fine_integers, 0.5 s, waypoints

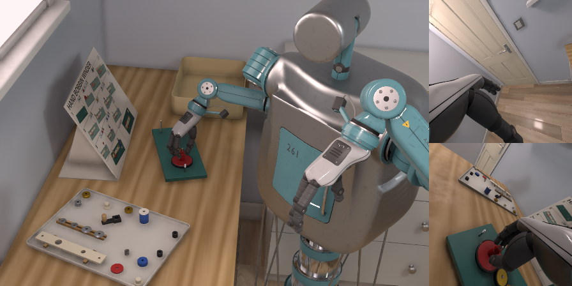R 101 -524 58, 3 0 -100, 100 -4 3, 24, tips 15 27 124, 24 66 125, 6 66 126. L 426 266 504, 0 0 -100, -100 0 0, 96, tips 15 12 123, 21 -106 124, 4 -106 125. Base. Camera 1133 766 1188, -56 -62 -55, -76 65 5
10086,-52404,5773,22472,21674,396,2378,1474,2736,12429,2396,6613,12550,611,6616,12552,42579,26642,50360,22205,-22204,2,9600,1516,1199,12309,2119,-10567,12424,408,-10620,12530,0,0,0

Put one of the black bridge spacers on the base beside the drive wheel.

16009,-48799,10853,22507,21630,405,2429,1491,2683,12433,2360,6673,12548,563,6674,12550,42606,26645,50343,22219,-22196,-8,9600,1516,1199,12309,2119,-10567,12424,408,-10620,12530,-1,0,0
